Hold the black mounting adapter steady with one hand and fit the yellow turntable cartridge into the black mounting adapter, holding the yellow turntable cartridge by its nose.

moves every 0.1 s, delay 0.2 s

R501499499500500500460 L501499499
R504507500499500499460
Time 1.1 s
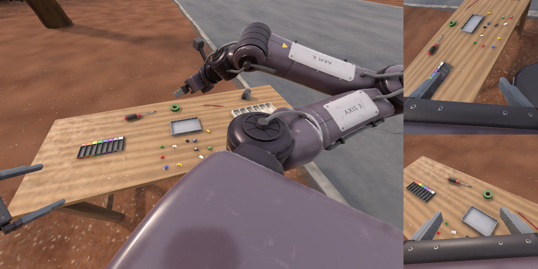C553 R487577364442565549564499577110e596542303 L399594275535566567565535432110e398555156

R509519503497500497460
R513533506493500492500
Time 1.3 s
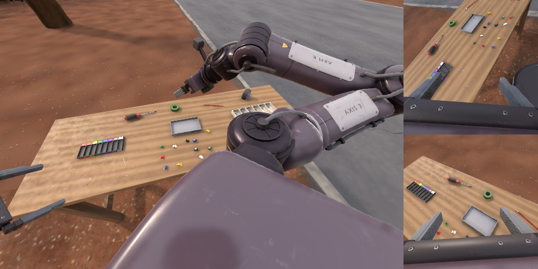C553 R487577364442565549564499577110e596542303 L399594275535566567565534432110e398555156

R517545508489499485460
R518552509485499481460e481489538 L500500499
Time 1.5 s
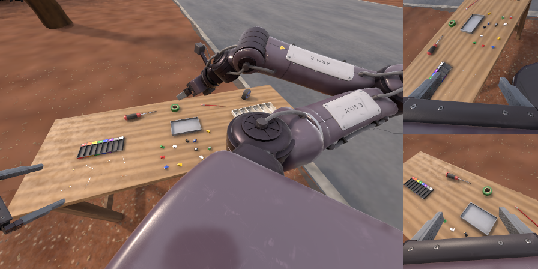C553 R489583365445569546564499577099e596542302 L399594275535566567565534432110e398555157

R518555509483499480460e473493545
R518556509484499480464e470498545
